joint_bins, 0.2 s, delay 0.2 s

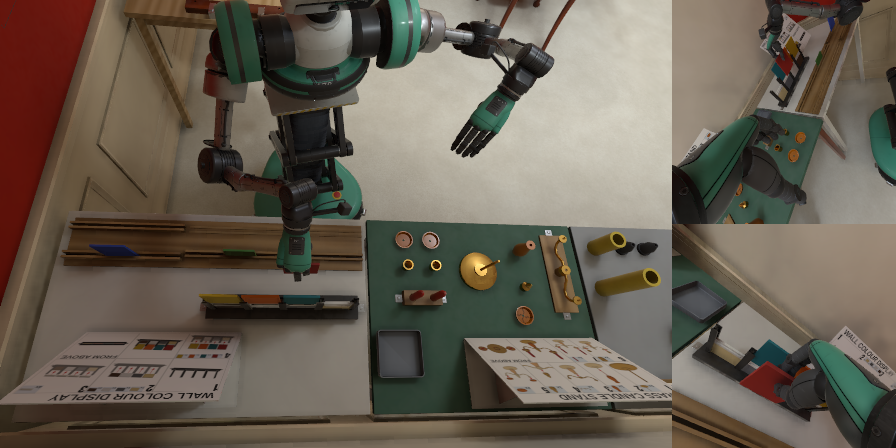R joints 50 21 -29 104 14 -105 42, 569 -166 207, 2 -2 -100, 96 -26 2, 1, tips 15 38 124, 24 53 126, 7 54 126, -10 42 56, -22 42 51. L joints -9 72 46 123 109 -92 -25, 347 333 307, 0 -1 -100, -58 81 -1, 90, tips 15 6 125, 21 -99 125, 4 -99 125, -12 -100 122, -28 -100 105. Torso joints 269. Base. Camera 774 -224 1083, -31 18 -93, 26 96 10

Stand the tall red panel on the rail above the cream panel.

155 120 106 90 141 143 142 0 128 128 128 128 128 128 128 128 128 128 128 128 128 128 128 128 129 128 128 128 128 129 239 128 128 128 128 128 128 128 128 128 128 128 128 128 128 128 128 128 128 128
